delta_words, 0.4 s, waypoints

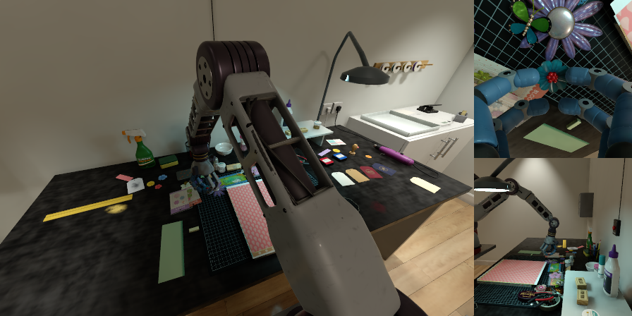R -138 544 543, 5 98 -20, 90 -13 -43, 26, tips 18 -21 132, 18 21 132, -18 13 129, -18 -13 129. Camera 1337, 0 56 83, 100 0 0

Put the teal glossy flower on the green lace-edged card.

R right 19 away 22 tipaway 1 ccw 1 tipleft 2 close 15t500507497i500491496m500499500r500500500
